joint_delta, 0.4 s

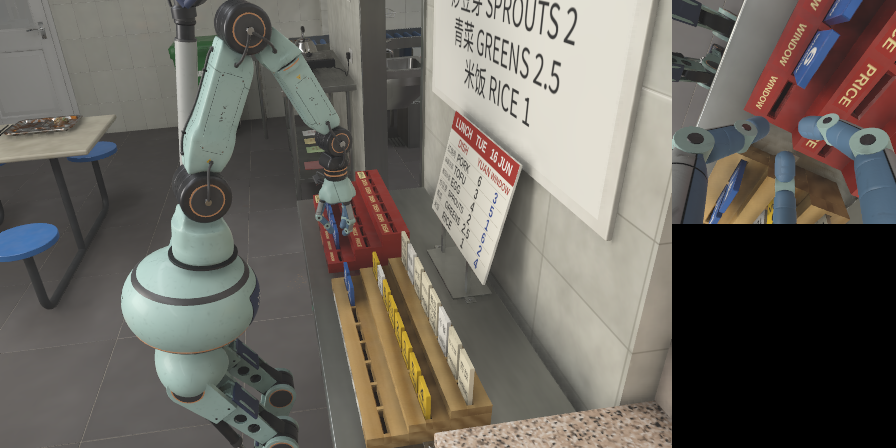R joints -18 9 136 -4 27 21, 296 101 117, 0 1 -100, 100 0 0, 28, tips 0 -22 146, 19 11 146, -19 12 146. Torso joints 265. Base. Camera 170 -1198 815, 8 88 -46, 99 -12 -6

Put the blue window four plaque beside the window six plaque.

R671478524548495289500t500500500i500500500m500500500
